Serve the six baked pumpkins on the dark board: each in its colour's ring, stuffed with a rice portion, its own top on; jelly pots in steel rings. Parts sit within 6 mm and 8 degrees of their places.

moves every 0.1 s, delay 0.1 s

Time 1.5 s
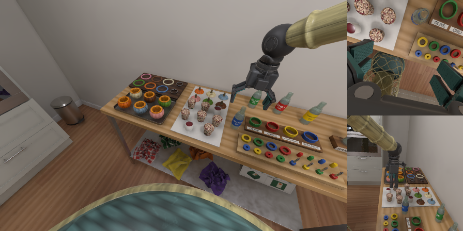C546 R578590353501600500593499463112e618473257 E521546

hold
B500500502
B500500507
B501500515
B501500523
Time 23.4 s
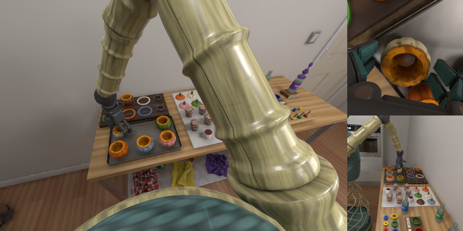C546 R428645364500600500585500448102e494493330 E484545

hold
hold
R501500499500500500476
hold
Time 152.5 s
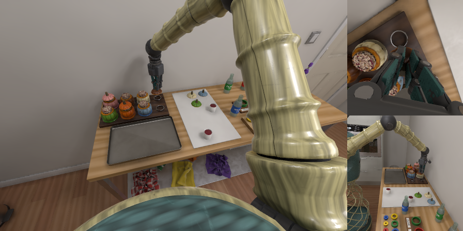C546 R470618434501600500585500448012e535502354 E484545

R446492497e466512501
R446492498
R446492497
R446493496
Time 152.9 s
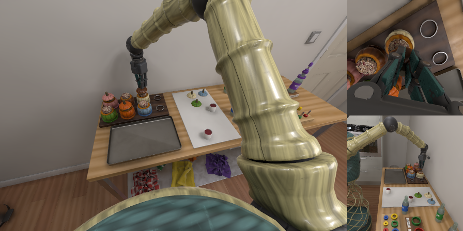C546 R446614433501600500585500448012e518507353 E484545

R451497496
R458501497e472519501
R472506499e482517503
R485509500e489511502
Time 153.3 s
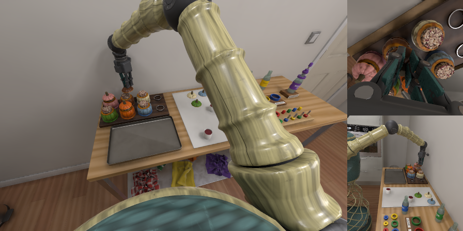C546 R426614432501600500585499448012e506514353 E484545

R495506500500500501500
R499502499
hold
hold
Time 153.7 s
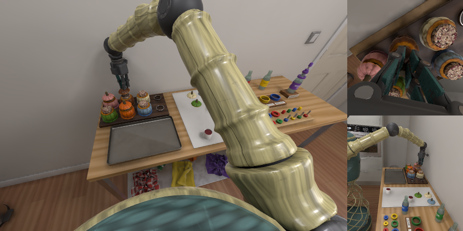C546 R424616431500600500585500448012e505515353 E484545

R500507500
R500514500
R500516500
R500512500
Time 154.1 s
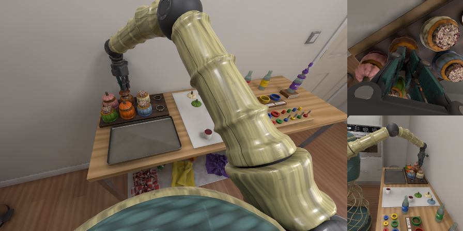C546 R424620432500600500585500448012e504517354 E484545

R500507500
R500503500500500500518
hold
hold
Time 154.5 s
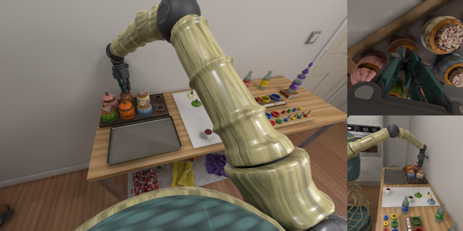C546 R424623432500600500585500448025e504519355 E484545

hold
hold
hold
R500491499
R501482500
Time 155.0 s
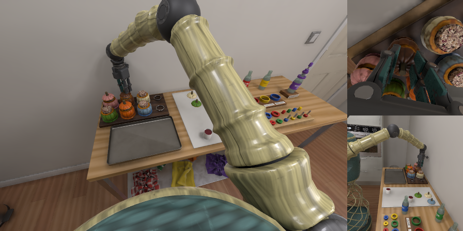C546 R424623432500600500585500448030e504518354 E484545

R505475501
R511476502500500500504
R526484506
R541496509e531488505
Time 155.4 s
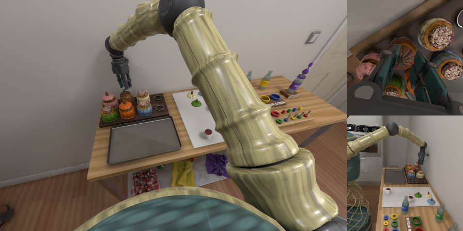C546 R428613432500600500585500448034e509512353 E484545

R550504511e537490508
R553508512e537492508
R552509512e535494507
R551509512e534496506
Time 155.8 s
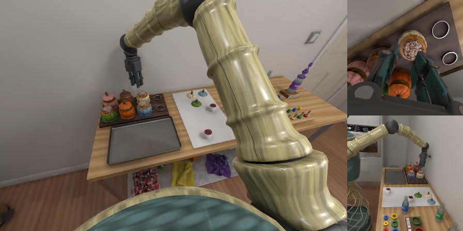C546 R449615437500600500585500448034e524508356 E484545

R551509512e534497505
R553509512e534498504
R553509512e534499504
R552509512e533500504
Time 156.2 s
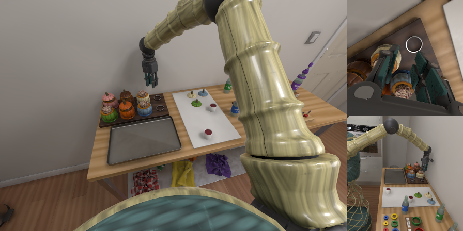C546 R472619442499600500585500448034e540507358 E484545

R552510512e533501503
R551510511e532503503
R552509512e532504502
R552508512e532504502
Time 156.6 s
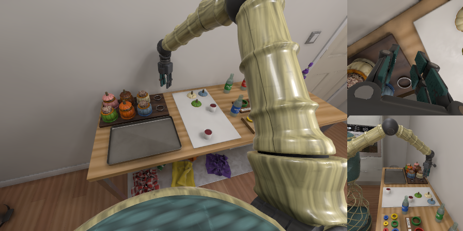C546 R494624447500600500585500448034e554508359 E484545

R552509512e532505502
R552509512e531507502
R551509512e530508501
R551510511e529509500
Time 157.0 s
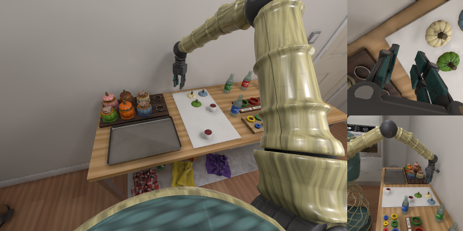C546 R517628452499600500585500448034e568511360 E484545

R548512510e526510501
R541514509e522512502
R527516507e514511503
R513515503e506509503
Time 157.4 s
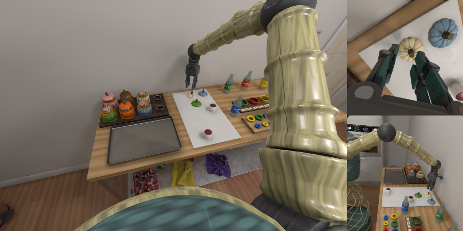C546 R537633457499600499585500448034e577516361 E484545

R504508501501500499500
hold
R500498499
R499499499
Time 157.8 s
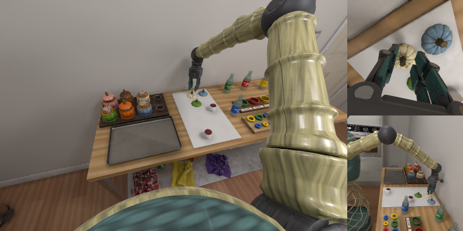C546 R539636457500600500585500448034e578517361 E484545

R499501500
R498505500
R499510500
R499515500
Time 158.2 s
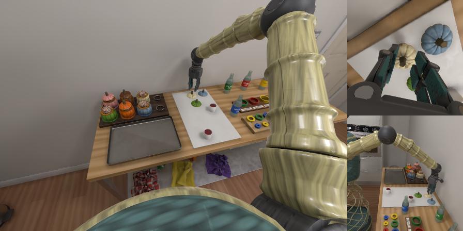C546 R539638457500600500585500448034e577518362 E484545

R500516500
R500513500
R500509499
R499504499
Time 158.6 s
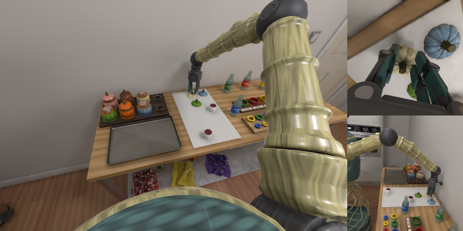C546 R539644457500600500585500448034e576521364 E484545

hold
hold
R500499500500500500476
hold
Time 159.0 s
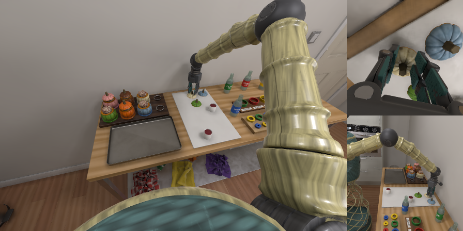C546 R539645457500600500585500448034e576522364 E484545

hold
hold
hold
hold
hold
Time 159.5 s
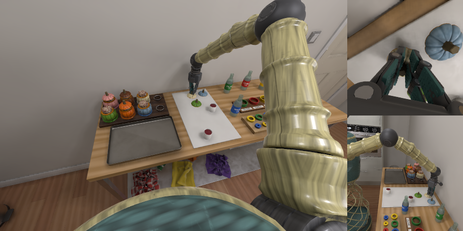C546 R539645457500600500585500448012e576522364 E484545

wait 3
R499494499
R498487499
R493478498e502490495
R486472496
R475469494
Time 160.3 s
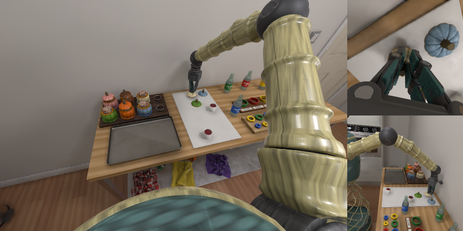C546 R537639457500600500585500448012e576517362 E484545

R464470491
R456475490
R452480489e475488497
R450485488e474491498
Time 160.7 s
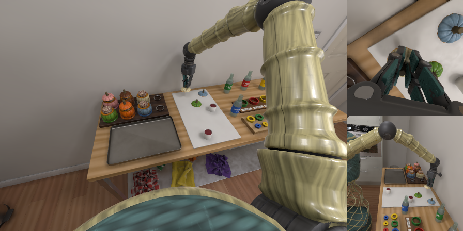C546 R521627453500600500585500448012e567510359 E484545

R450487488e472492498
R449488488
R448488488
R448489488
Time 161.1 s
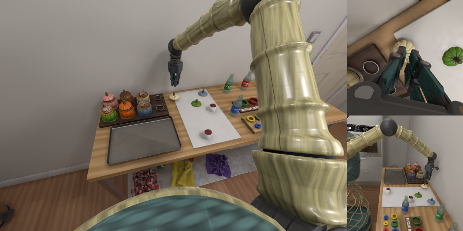C546 R499621448500600500585500448010e553507358 E484545

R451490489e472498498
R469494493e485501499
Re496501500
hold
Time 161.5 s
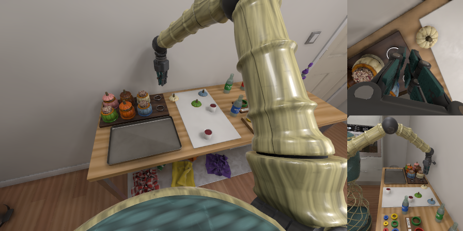C546 R483618445501600500585499448010e545506358 E484545

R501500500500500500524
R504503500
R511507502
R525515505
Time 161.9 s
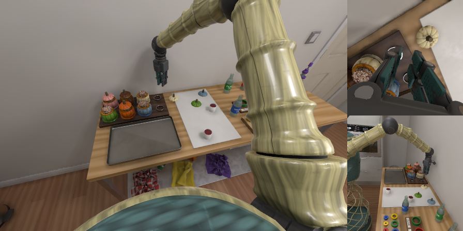C546 R484619445501600500585499448034e546506358 E484545

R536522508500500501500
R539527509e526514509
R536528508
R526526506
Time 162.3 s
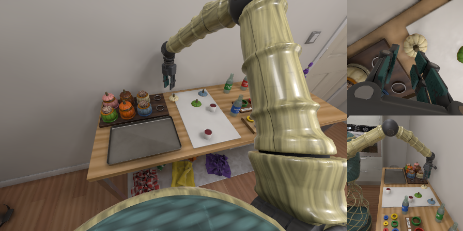C546 R499629448500600500585500448034e555511361 E484545

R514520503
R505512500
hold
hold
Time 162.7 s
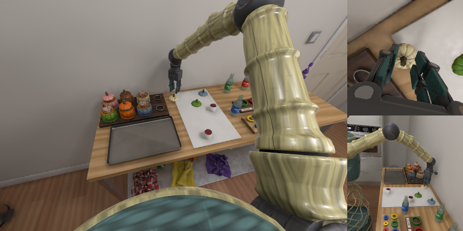C546 R505636450500600500585500448034e557514363 E484545

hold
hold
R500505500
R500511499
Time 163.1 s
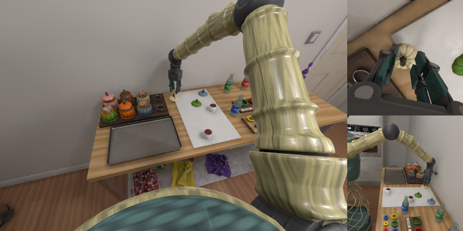C546 R504636450500600500585500448034e557514363 E484545

R500516499
R500516500
R500514500
R500509500
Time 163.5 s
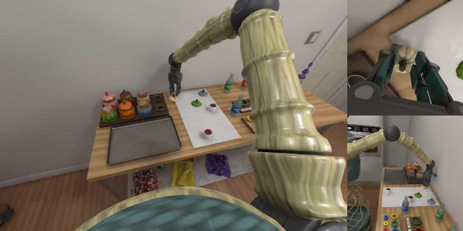C546 R505643449500600500585500448034e555518365 E484545

R500504500
hold
R499499499500500500476
Re504502501
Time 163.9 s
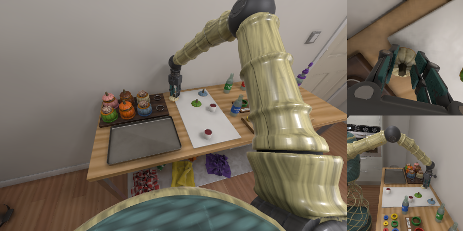C546 R505645450500600500585500448033e555518365 E484545

hold
R501500500
hold
hold
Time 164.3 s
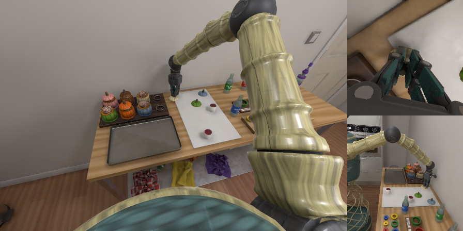C546 R505645450500600500585500448012e556519365 E484545

hold
hold
R499494499
R497488499
R493478498
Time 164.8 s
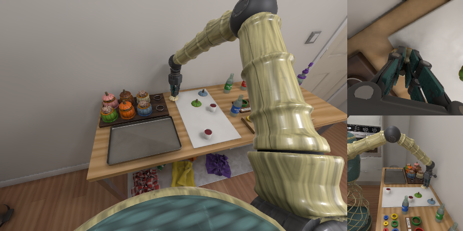C546 R504643449500600500585500448012e556517364 E484545

R487471497
R477466495
R467466492
R458470490e479488493
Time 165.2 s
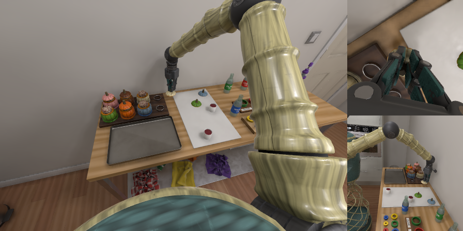C546 R495629447500600500585500448012e551510360 E484545

R454474490
R452478490
R451481489
R449484488e470499495
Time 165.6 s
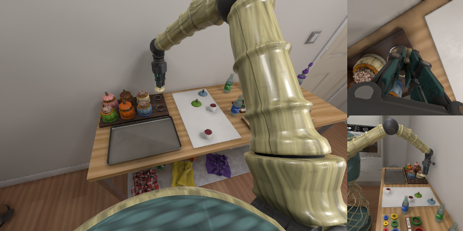C546 R474619443500600500585500448012e539507358 E484545

R450485488
R455490489
R461493491
R472500494
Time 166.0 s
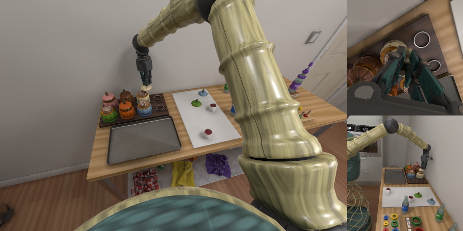C546 R455614439500600500585500448012e526507356 E484545

R484505497
R494505498
hold
hold
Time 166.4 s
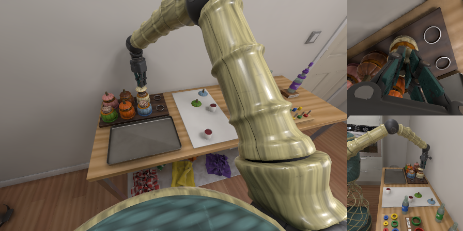C546 R450616438500600500585500448012e523508355 E484545

hold
R500508500
R500515500
R500516500e501509506
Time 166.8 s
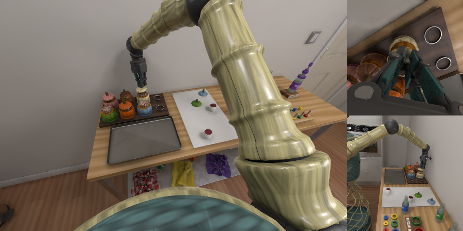C546 R450619438500600500585500448012e522510356 E484545

R500512500
R500507500
R499503500500500500518
hold
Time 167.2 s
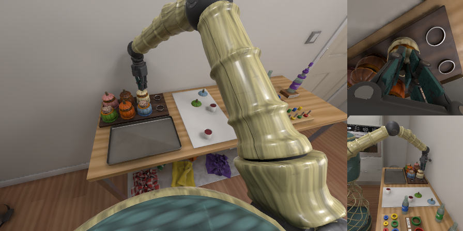C546 R450623438500600500585500448014e522512358 E484545

R500500499
hold
hold
hold
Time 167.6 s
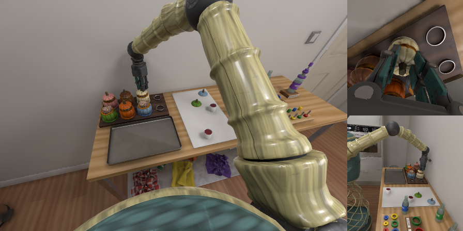C546 R450623438500600500585500448030e522512358 E484545

R500491500
R501482500
R504475501
R510476501500500500504
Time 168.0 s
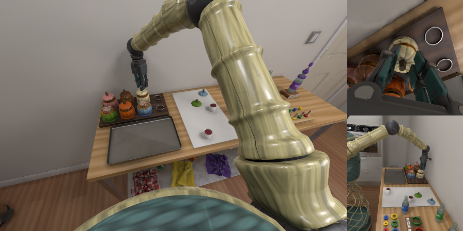C546 R451616438500600500585500448030e524509356 E484545

R524485505
R538495509e528494503
R547504511e534498506
R550508512
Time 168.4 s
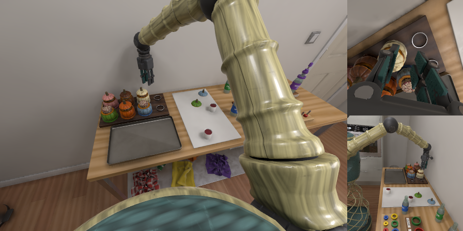C546 R466613441500600500585500448034e534505356 E484545

R550510512
R550509511
R551509511e534503504
R551509512
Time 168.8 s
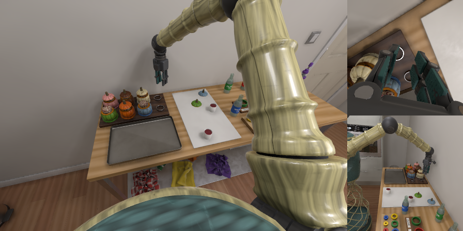C546 R488617446500600500585500448034e549506358 E484545

R551510512
R550509512
R550509511e532507502
R551509511e533508502
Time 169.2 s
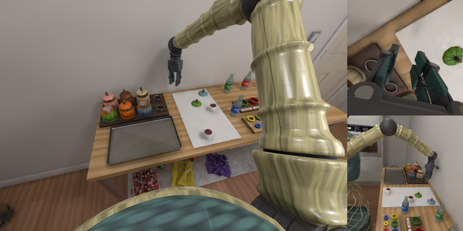C546 R510622451500600500585500448034e563508359 E484545

R551510511e530509502
R550509512e528509501
R550509511e528510501
R550508511e527510500
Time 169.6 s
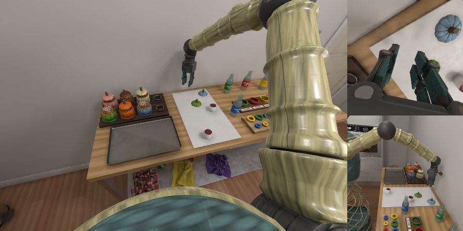C546 R532626456500600500585500448034e576512359 E484545

R550509511e526512500
R550510512e525513501
R546513511e523515502
R539515508
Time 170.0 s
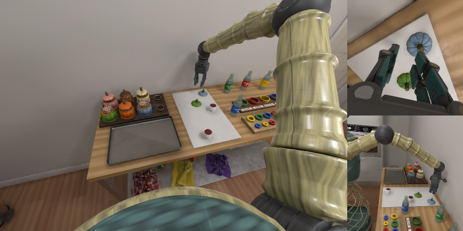C546 R554631461500600500585500448034e587518359 E484545

R525516505
R512513503
R503508501
hold
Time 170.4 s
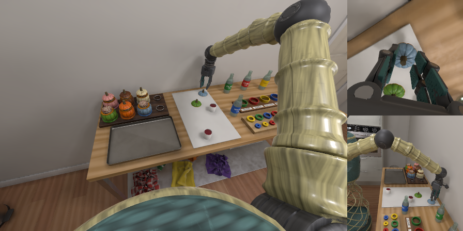C546 R561637462500600500585500448034e590522360 E484545

hold
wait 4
R499499499
hold
hold
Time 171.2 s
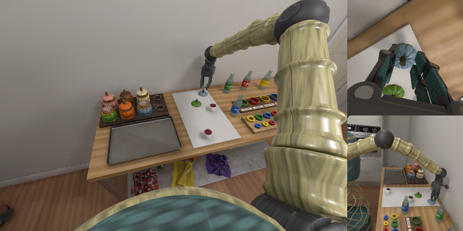C546 R561637462500600500585500448034e590522360 E484545

R499499500
hold
R499502500
R500507499
R500513499
R500516500
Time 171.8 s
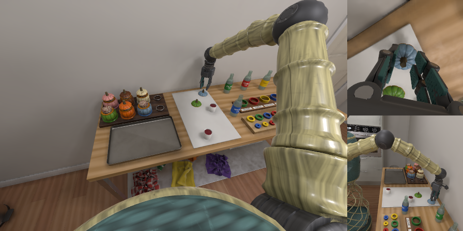C546 R561640462500600500585500448034e589524361 E484545

R499515500
R499511500
R500506499
R500502499
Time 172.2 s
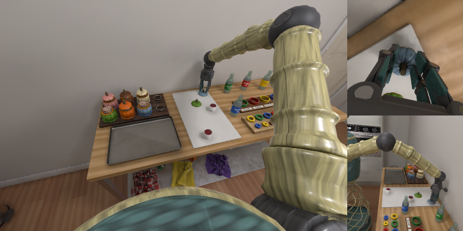C546 R561645462500600500585500448034e588526363 E484545

hold
R499499500500500500476
hold
hold
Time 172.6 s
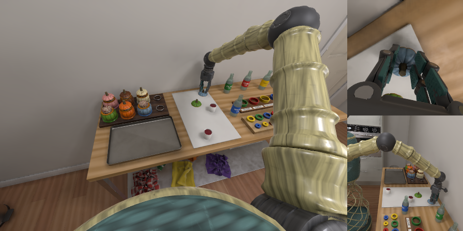C546 R561645463500600500585500448015e588526363 E484545

hold
hold
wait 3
R499494499
R498487498
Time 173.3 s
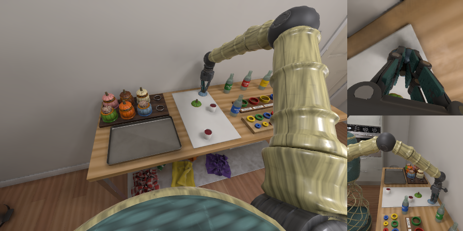C546 R561644462500600500585500448012e588526362 E484545

R493478496e502488494
R486471493e500483492
R476469488
R465471482
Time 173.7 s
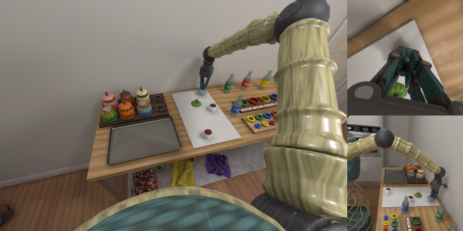C546 R555634459500600500585500448012e587518359 E484545

R458476478
R454481477e482478492
R453487476e482482493
R453490476e479483494
